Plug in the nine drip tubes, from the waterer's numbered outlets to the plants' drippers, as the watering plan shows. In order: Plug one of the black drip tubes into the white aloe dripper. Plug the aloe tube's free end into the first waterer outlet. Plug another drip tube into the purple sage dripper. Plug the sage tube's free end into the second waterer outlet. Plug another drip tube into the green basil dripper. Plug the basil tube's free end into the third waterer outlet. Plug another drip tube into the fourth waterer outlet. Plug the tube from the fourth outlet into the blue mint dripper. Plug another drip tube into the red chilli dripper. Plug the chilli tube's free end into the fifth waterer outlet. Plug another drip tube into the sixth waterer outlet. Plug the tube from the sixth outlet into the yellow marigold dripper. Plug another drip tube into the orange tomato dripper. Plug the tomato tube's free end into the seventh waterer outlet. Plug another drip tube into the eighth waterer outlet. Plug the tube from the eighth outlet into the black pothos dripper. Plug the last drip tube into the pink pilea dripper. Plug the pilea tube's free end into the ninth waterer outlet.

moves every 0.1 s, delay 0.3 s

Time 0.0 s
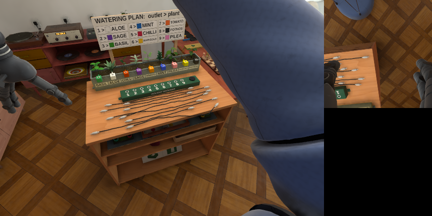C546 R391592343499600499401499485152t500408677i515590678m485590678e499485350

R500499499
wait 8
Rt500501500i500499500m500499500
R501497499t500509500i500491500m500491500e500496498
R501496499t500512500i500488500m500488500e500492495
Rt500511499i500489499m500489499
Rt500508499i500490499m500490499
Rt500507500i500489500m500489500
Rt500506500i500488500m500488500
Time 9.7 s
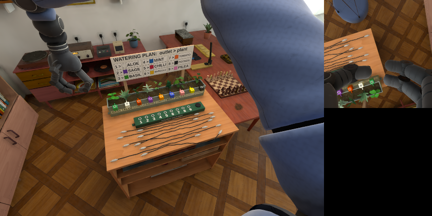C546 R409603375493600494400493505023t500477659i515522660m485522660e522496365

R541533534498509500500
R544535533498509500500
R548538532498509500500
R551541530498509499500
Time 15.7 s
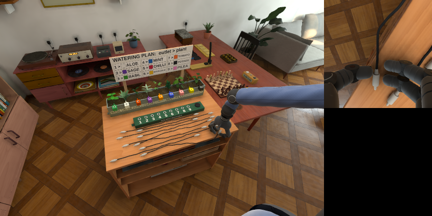C547 R602727402502600502428500569017t500480659i515519660m485519660e659577334

Rt500503500i500495500m500495500
Rt500499500i500496501m500499500
Ri500496501
Rt500500499i500501500m500499499
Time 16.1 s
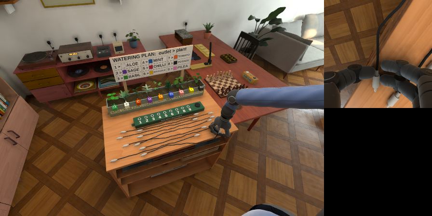C546 R602728402502600502428500569007t500484659i515513660m485514660e659577335

Rt500507497i500497498m500494497
Rt500512494i500493496m500490495
Rt500515491i500489494m500487493
R499496499t500514491m500487493
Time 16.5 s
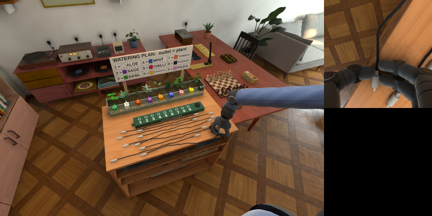C546 R602728402502600502428500569005t500483659i515509660m485513660e659577335

R499492499t500513492i500491495m500486493
R499487499
R500485498
R500489499i500491495
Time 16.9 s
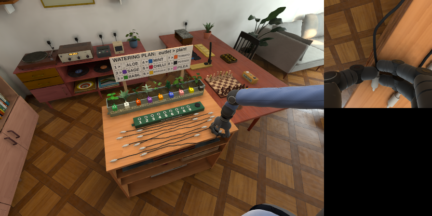C546 R602728402502600502428500569000t500488657i515506658m485512660e659577335

hold
hold
R499498499
R499497499
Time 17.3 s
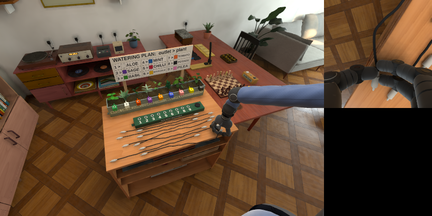C546 R602723402502600502428500569000t500488657i515506658m485511660e660575333

R499493499502502501500
R499488498503504502500
R500479497504506505500
R500469498506508507500e522486476
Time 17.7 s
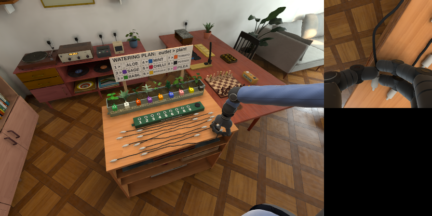C546 R602723402502600502428500569000t500488657i515506658m485511660e660575333

R499458499507509507500
R497450499506509507500
R491446501506508508500
R484449504505508508500
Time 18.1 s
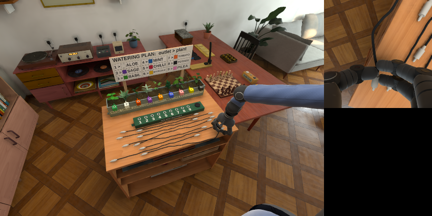C546 R602715402497600508434491575000t500488657i515506658m485511660e667571326

R474454508505509508500e508489489
R466461511505509509500e503492496
R460467513505508509500e499496502
R456472513505508509500e497498506
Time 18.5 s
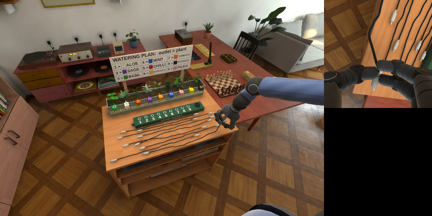C546 R598693403488597519446478581000t500488657i515506658m485511660e676564315

R454477514505508509500
R453479515505508510500
R452481515504508510500
R451483514504508510500
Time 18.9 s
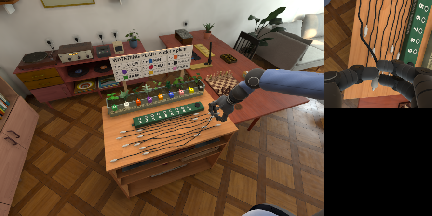C546 R582679409478594528460466585000t500488657i515506658m485511660e676561316

R450484515504508510500e489506516
R451485515504507510500e487506517
R451486515504507511500e487508516
R450488515504507511500e486513516
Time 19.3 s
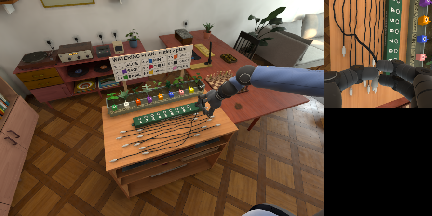C546 R562671416469588536476456587000t500488657i515506658m485511660e671563322

R451488515504507511500e484513517
R450489515504507511500e482514518
R449488515504507511500e482514518
R450489515504507511500e480516518
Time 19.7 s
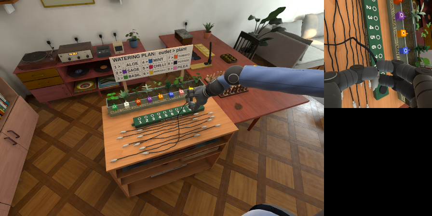C546 R541666423461581544493450586000t500488657i515506658m485511660e665567330

R450491515503506511500e479517518
R450491514503506512500e478519517
R449491514503506512500e477522516
R449491513503506512500e475522516
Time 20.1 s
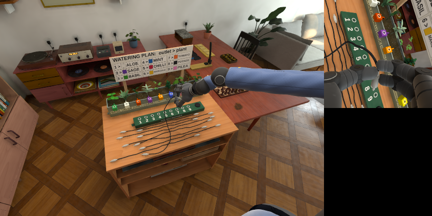C546 R520661430454572552510446584000t500488657i515506658m485511660e656572339

R448492513503505512500e473522516
R448493513503505512500e472524515
R448495512502505513500e470527514
R448495510502505513500e469527513
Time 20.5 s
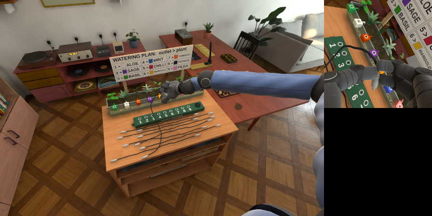C546 R498657437447562558527447581000t500488657i515506658m485511660e644580348

R448497509502504513500e466529512
R447499507503504513500e463531511
R447505504503504513500e463534508
R448510500502504513500e461537505
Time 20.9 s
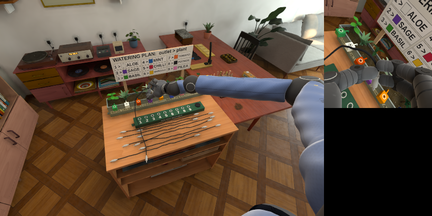C547 R476655442441551563542452577000t500488657i515506658m485511660e631590355

R449517497502503513500e460541501
R452522496502503513500e459543498
R459530498502503513500e461543494
R468534501502502513500e463543490
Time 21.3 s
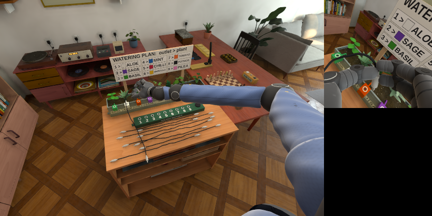C547 R454656445437538567554459574000t500488657i515506658m485511660e615603359

R478535503502502513500e469541486
R487533504501502513500e474538485
R492528504501502513500e478533485
R495523504501501513500e480529485
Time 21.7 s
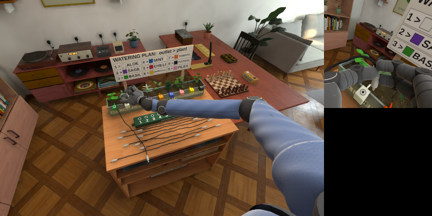C547 R437668445433525570563470571000t500488657i515506658m485511660e599620357

R496515502501501510500e484521489
R498509501501501506500
R498503499
R500501499
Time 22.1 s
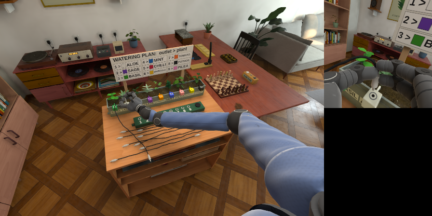C547 R432679448431512572569482570000t500488657i515506658m485511660e590633351

hold
hold
hold
R501499500
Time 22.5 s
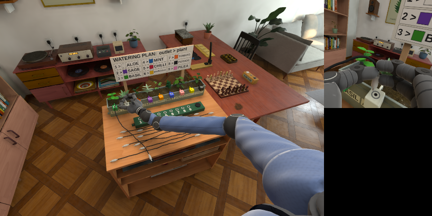C546 R432682448431507572571485569000t500488657i515506658m485511660e587637349

R503499502
R503501502
R501502500
R500503499
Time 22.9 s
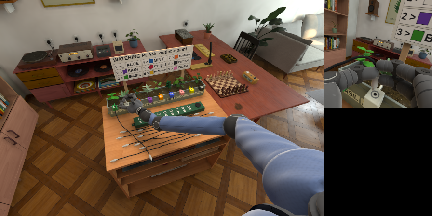C546 R432682448431508572571485569000t500488657i515506658m485511660e587637349

R499503499
R499503499
R499503498
R499504499
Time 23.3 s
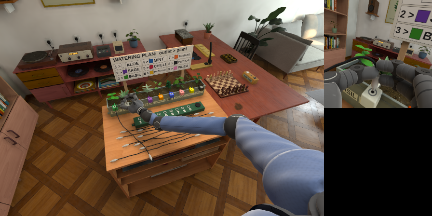C546 R434683449431508572571485569000t500488657i515506658m485511660e588637349

R499504499
R500505499
R500507498
R499508498
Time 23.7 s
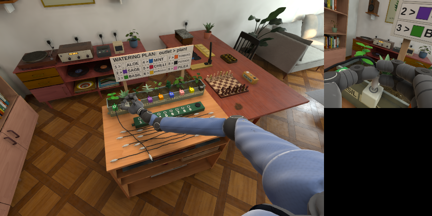C546 R433685449431507572571485569000t500488657i515506658m485511660e587638348

R499509498500500500500e495502499
R500509498
hold
hold
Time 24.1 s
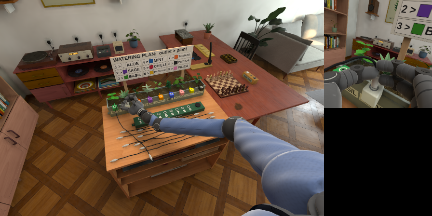C546 R433687450431507572571485569000t500488657i515506658m485511660e586639348

hold
hold
R500502498t500511493i500494496m500488493
R500500498t500503497i500502499m500496496
R503498495t500493501i500512502m500506499
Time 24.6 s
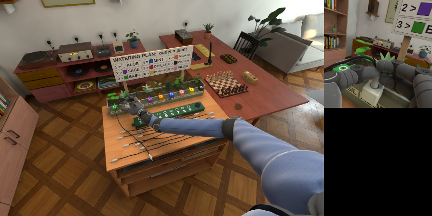C546 R433688450431507572571486569000t500488657i515506658m485512660e585639348

R508497489500500499500t500489502i500515502m500510500
R516495480500500496500t500489502i500514502m500511501e524493499
R523492473499499492500i500507501m500507501e535485501
R527490466498498487500t500498500m500502500e543477502
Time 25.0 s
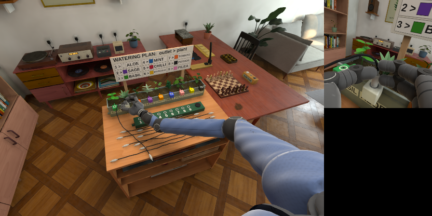C547 R435688448431508572571485569005t500485657i515512659m485513659e587639347

R528490461497498483500e545472503
R526493457497497481500e541471503
R524495455497496480500e536471503
R522496454496496480500e531471503
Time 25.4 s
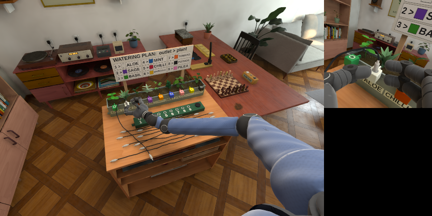C546 R445685436433519571568477570023t500476659i515521660m485522660e600634347

R521497453496495480500e526473503
R520498453496494481500e522474504
R519500453495494481500e517475505
R518500452494494481500e512476507
